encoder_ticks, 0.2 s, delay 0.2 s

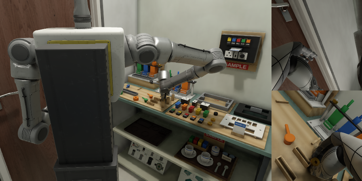R joints 26 79 -71 118 11 -56 103, 514 -432 25, 0 0 -100, 93 -38 0, 19, tips 16 34 134, 26 69 135, 7 69 135, -11 43 69. L joints -6 9 -18 136 -129 -96 -123, 204 317 441, -28 33 90, 0 -94 35, 104, tips 9 10 133, 25 -112 135, 6 -113 135, -11 -113 131. Torso joints 801. Base. Camera -701 -161 612, 92 -5 -39, -6 -100 0
2340,2942,1243,3394,2169,1407,3217,19,16,34,134,26,69,135,7,69,135,-11,43,69,1980,2147,1839,3597,584,952,648,104,9,10,133,25,-112,135,6,-113,135,-11,-113,131,801,0,0,2048

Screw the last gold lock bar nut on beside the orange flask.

2339,2943,1244,3392,2169,1410,3216,4,17,47,131,25,61,133,7,62,132,-11,43,64,1980,2147,1840,3597,584,952,649,104,9,10,133,25,-112,135,6,-113,135,-11,-113,131,801,0,0,2048
